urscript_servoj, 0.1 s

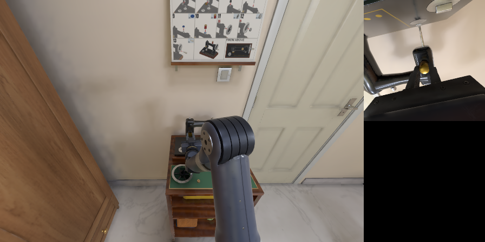R joints -16 37 109 18 -57 165, 628 102 165, 100 1 0, -1 100 -9, 24. Torso joints 356. Base. Head 0 32. Camera 30 154 644, 85 0 -53, 0 -100 0
servoj([-0.2771, 0.6435, 1.9035, 0.3135, -1.0011, 2.8815])
rq_move(199)
set_torso([0.356])
set_base([0.000, 0.000, 0.0000])
set_head([0.0012, 0.5582])

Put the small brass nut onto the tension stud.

servoj([-0.2768, 0.6414, 1.9051, 0.3134, -1.0000, 2.8806])
rq_move(164)
